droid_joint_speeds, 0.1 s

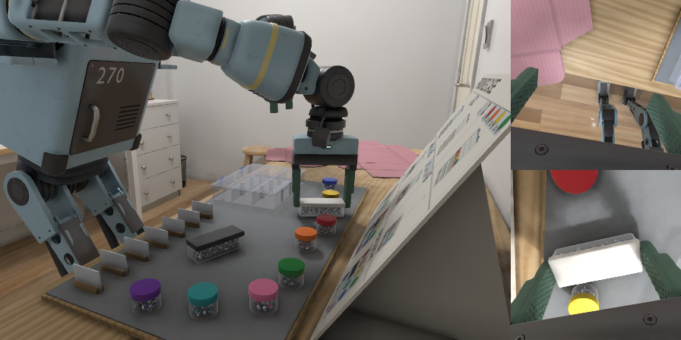R joints 110 14 -113 51 -77 70 -69, 634 -157 37, 0 -1 -100, -97 -25 0, 83. L joints 109 46 -83 112 86 -93 57, 473 205 177, 6 -1 -100, -14 -99 0, 110. Torso joints 439. Base. Camera 698 -790 265, -28 92 -26, 96 29 0

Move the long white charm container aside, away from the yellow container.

[0.04, 0.01, 0.01, 0.05, 0.00, 0.02, 0.03, 0.32, 0.00, 0.00, 0.00, 0.00, 0.00, 0.00, 0.00, 0.00, 0.000, 0.000, 0.000, 0.00]
